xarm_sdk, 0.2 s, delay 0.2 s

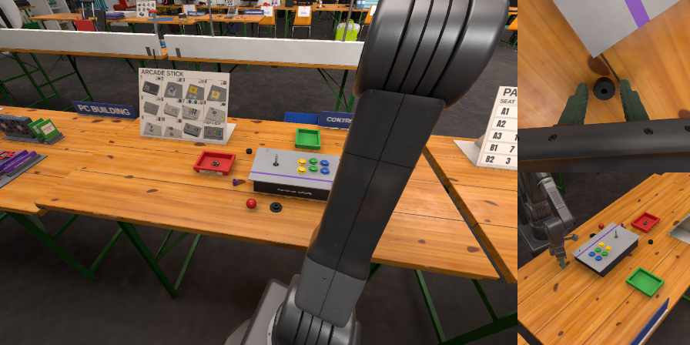R 446 -48 19, 0 1 -100, 98 -22 0, 38. Base. Camera -94 37 569, 67 33 -67, 45 -90 0
arm.set_servo_cartesian([445.9, -47.6, 18.9, -179.8, -0.3, 77.6])
arm.set_gripper_position(296)
base.move(0.0, 0.0, 0.0)

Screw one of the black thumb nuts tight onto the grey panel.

arm.set_servo_cartesian([445.9, -47.4, 15.6, -179.9, -0.3, 77.6])
arm.set_gripper_position(118)
